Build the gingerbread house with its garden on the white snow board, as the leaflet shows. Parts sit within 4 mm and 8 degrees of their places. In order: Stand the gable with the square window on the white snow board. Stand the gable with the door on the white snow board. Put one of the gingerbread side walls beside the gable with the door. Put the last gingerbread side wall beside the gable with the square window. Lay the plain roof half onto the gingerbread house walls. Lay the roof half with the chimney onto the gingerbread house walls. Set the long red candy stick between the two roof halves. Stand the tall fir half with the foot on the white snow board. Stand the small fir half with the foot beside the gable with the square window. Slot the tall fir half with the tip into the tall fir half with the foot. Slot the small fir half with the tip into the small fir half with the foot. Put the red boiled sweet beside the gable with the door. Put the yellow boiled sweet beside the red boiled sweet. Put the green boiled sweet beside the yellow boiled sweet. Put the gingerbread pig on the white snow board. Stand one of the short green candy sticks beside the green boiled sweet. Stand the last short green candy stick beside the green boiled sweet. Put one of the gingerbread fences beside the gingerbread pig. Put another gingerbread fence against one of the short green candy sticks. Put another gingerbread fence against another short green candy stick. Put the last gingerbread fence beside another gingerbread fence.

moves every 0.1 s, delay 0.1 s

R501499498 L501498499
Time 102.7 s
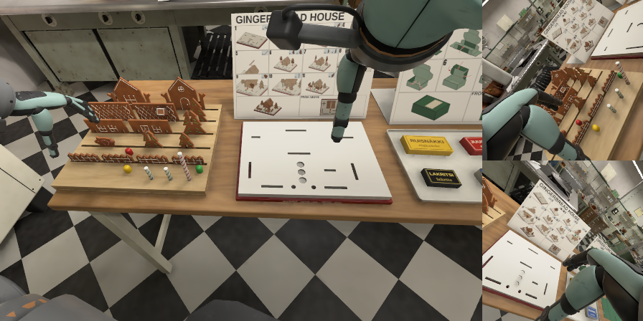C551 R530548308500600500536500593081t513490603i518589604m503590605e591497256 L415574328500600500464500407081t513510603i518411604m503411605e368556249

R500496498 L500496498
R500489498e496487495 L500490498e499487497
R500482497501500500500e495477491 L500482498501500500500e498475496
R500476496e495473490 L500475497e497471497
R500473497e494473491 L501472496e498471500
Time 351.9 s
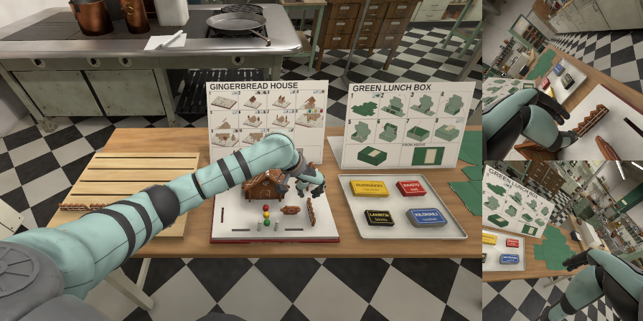C546 R625552282499600499573501569081t513490603i518589604m503590605e625520194 L540630344504600504401505490020t513477604i517444606m503444605e447601312

L448498490499483500500e453513484
L448502489499483500500
L448503489499483500500
L448503491499482500500
L448503492499482500500
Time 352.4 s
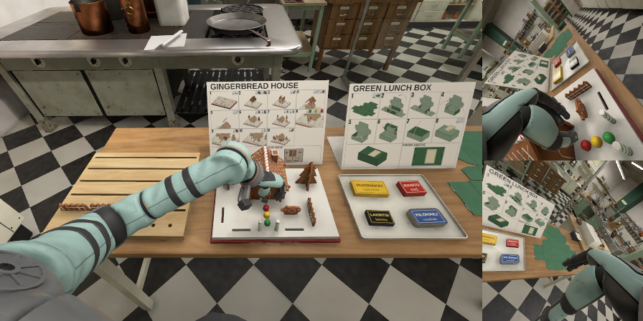C546 R625552282499600499573501569081t513490603i518589604m503590605e625520194 L513629339504600505409506458020t513477604i517444606m503444605e422607300

L447504493500483500500e460503469
L447504494500483500500e462501467
L447504496499482500500e465497467
L447504499499482500500
L447503501500482501500
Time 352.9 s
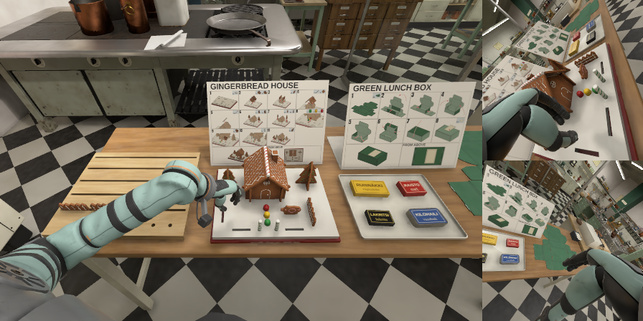C546 R625552282499600499573501569081t513490603i518589604m503590605e625520194 L484631336504600505428506431020t513477604i517444606m503444605e401606282

L447503503500482501500
L447504505500482500500
L448504507500482500500
L448503508500482500500e485492472
L447503509500482501500e488494474
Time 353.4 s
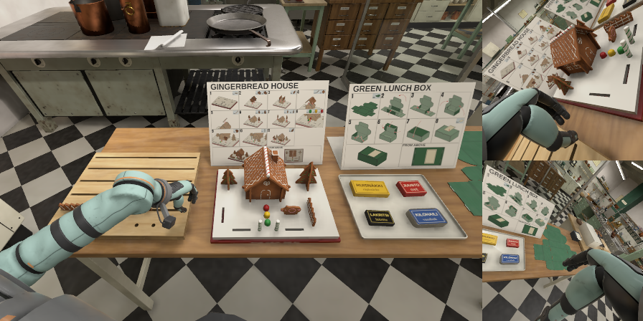C546 R625552282499600499573501569081t513490603i518589604m503590605e626520194 L456634339503600506455506411020t513477604i517444606m503444605e388600266

L447503509500482501500
L448503510500482500500
L448504510500482500500
L451505509500483501500
L461508507500486501500
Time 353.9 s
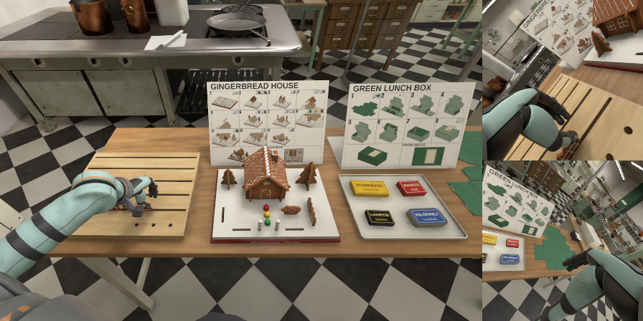C546 R625552282499600499573501569081t513490603i518589604m503590605e626520194 L428636344501600506487506401020t513477604i517444606m503444605e384596256

L472512504500490501500
L485516502
L496518500
L499517500
L500514500
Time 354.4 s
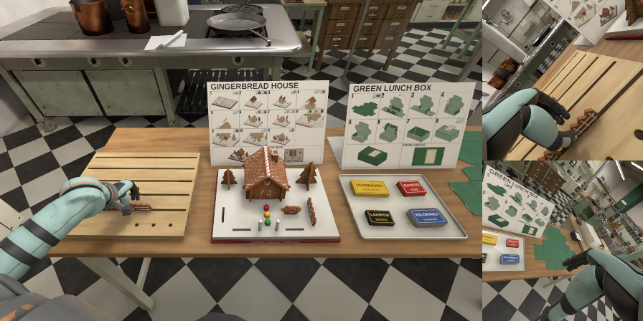C546 R625552282499600499573501569081t513490603i518589604m503590605e626520194 L418644346500600505499505400020t513477604i517444606m503444605e386599253

L500507499
hold
hold
L500499500
Lt500498500i500504500m500502500
Lt500496500i500506500m500505500
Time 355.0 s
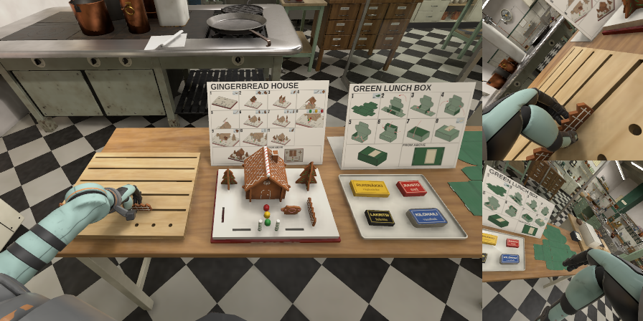C546 R625552282499600499573501569081t513490603i518589604m503590605e626520195 L418647346500600506499506400020t513477604i517445606m503444605e387600253

Lt500496500i500506499
Lt500496500i500506499m500505500
Lt500497500i500505500m500505500
Lt500497500m500505500
Lt500497500i500504500m500505500
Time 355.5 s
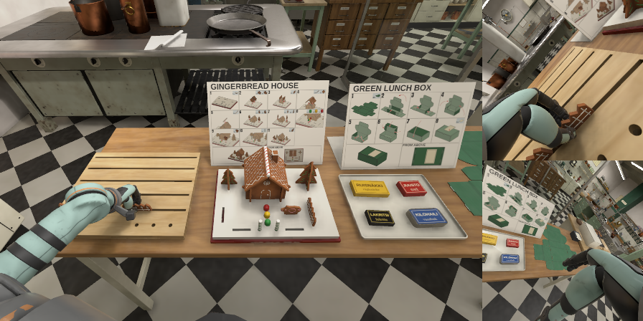C546 R625552282499600499573501569081t513490603i518589604m503590605e626520195 L418647346500600506499506400006t513471604i517453606m503452605e387600253

Lt500496500i500505500m500505500
Lt500499500i500502500m500501500
Lt500496499i500504498m500501499
Lt501491497i499506497m501502498
Lt501489496i500506497
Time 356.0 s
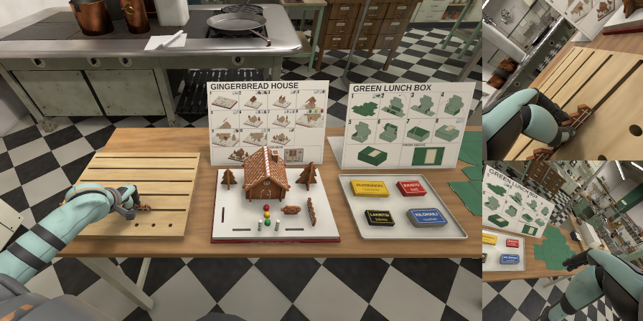C546 R625552282499600499573501569081t513490603i518589604m503590605e626520194 L418647346500600506499506400002t513470604i517456606m504455605e387600253

Li500505497
Li500505497
Li499505497
Li499505497
hold
L500497499
L500487499
L500476498
L505468498
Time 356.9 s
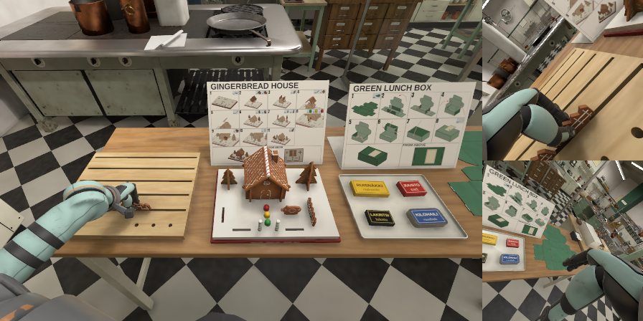C546 R625552282499600499573501569081t513490603i518589604m503590605e626520194 L418642346500600506499506400002t512470604i517457606m504455605e385598253

L513465497
L526467495
L539472492
L546480490
L549487490t503490496i500504497
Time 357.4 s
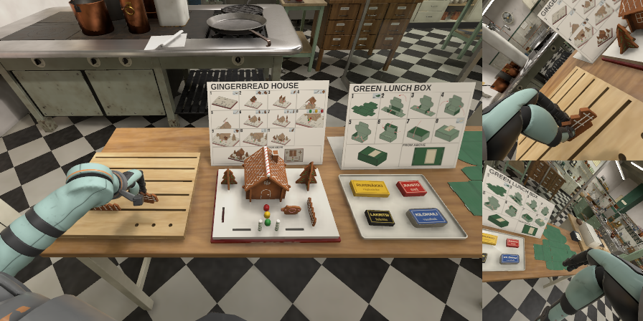C546 R625552282500600499573501569081t513490603i518589604m503590605e626520195 L435627342500600506499506400002t512471604i517458605m504455605e386598262

L550490489500499499500
L550490489
L551490489
L551491489
L550492489
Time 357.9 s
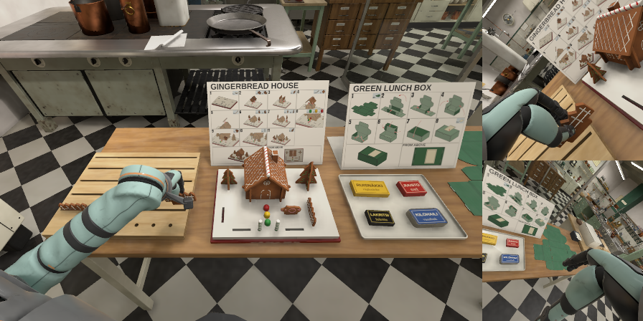C546 R625552282500600499573501569081t513490603i518589604m503590605e626520194 L463622337500600506500506400002t513469603i518455605m504454605e404611276

L550491489
L550491489
L550491488
L549491488t502492498i499507497
L549491489
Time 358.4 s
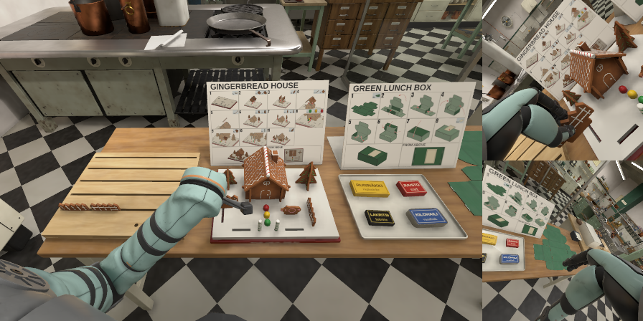C546 R625552282499600499573501569081t513490603i518589604m503590605e625520194 L491618331500600506500506400002t513469603i518455605m504454605e437622282

L549491490e555501500
L549491491e550496502
L549491493500500500500e546492502
L549492495e542488505
L545495498e530485514
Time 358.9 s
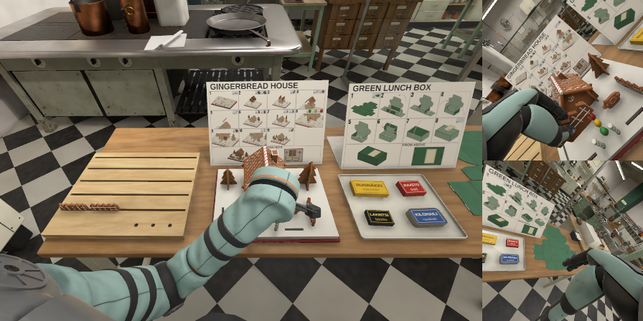C546 R625552282499600499573501569081t513490603i518589604m503590605e625520194 L519614327499600506500506400002t514469604i517455605m504454605e466619283

L538500501e518484522
L528513503e502486527
L519528504e489489527
L509535503e483492522
L503535502e483495517
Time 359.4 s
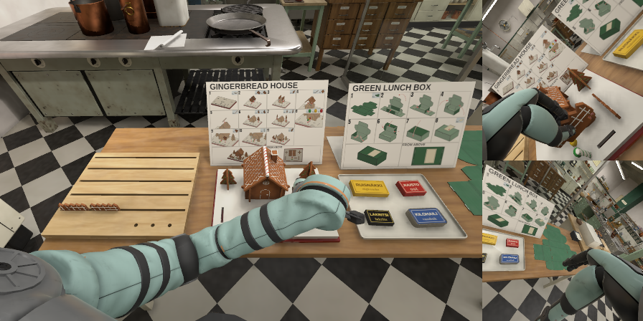C546 R625552282499600499573501569081t513490603i518589604m503590605e625520194 L535624328499600506500506400002t514469604i517455605m504454605e467613294

L500533501500500499500e486496512
L499530500e488498508
L498522500e492498505
L498513500e495499503
L498505500
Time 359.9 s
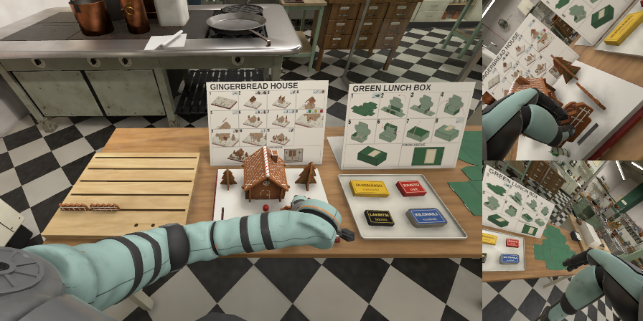C546 R625552282499600499573501569081t513490603i518589604m503590605e625520194 L535639329499600506500506400002t514469604i517455605m504454605e462612298

hold
hold
hold
L499501499499500501500
L499503500499501502500
L499504500499501503500
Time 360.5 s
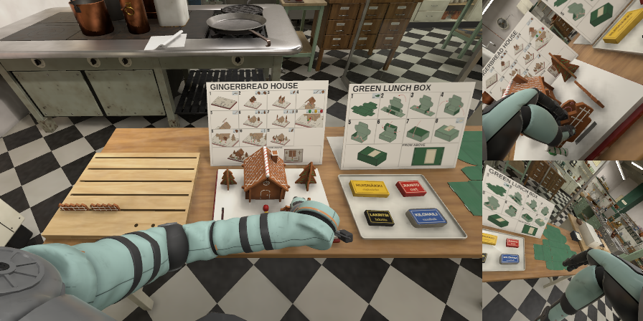C546 R625552282499600499573501569081t513490603i518589604m503590605e625520194 L535640329498600505500505400002t514469604i517455605m504454605e462612298

L499504500499501503500
L499504500499501502500
L499504500
L499504500
L498504499
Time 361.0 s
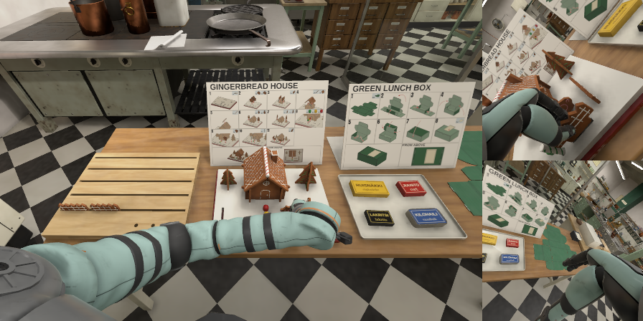C546 R625552282499600499573501569081t513490603i518589604m503590605e625520194 L535643329494600504498504400002t514469604i517455605m504454605e463611299

L498504499t500492498m499503499
L499504499
L499504500
L499504500
L499502499
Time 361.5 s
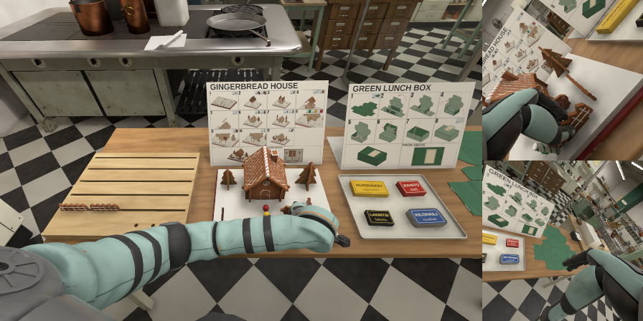C546 R625552282499600499573501569081t513490603i518589604m503590605e625520194 L535646329494600504498504400002t513469604i517455605m503455605e462611299

L499500499
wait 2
Lt501495498i500504498m500501499
Lt500499500i500501500m500501500
Lt500501500i500499500m500499500
Lt500501500i500499500m500498500
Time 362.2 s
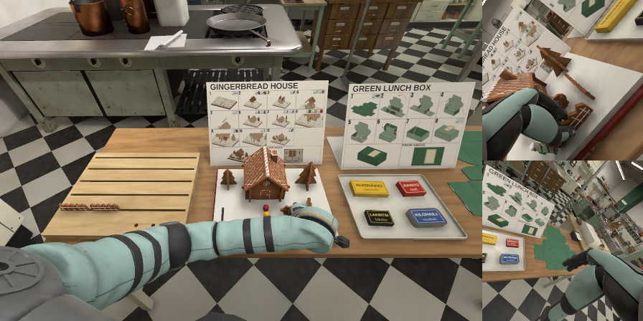C546 R625552282499600499573501569081t513490603i518589604m503590605e625520194 L535647329495600504498504400005t513471604i518454605m503454605e462611299

Lt500502500i500498500m500498500
Lt500502500i500497500m500497500
Lt500503500i500497500m500497500
Lt500501500i500496500m500496500
hold
Lm501498500
